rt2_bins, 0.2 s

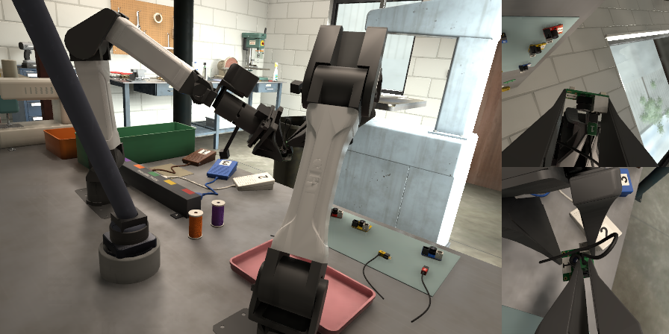R 420 17 176, -3 72 -69, 74 48 47, 8. L 410 42 140, 68 -57 -46, 73 48 49, 37. Camera -216 -507 367, 66 68 -31, 73 -67 8

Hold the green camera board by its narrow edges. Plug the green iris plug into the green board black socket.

0 128 127 129 127 126 127 255 128 127 129 127 127 127 164
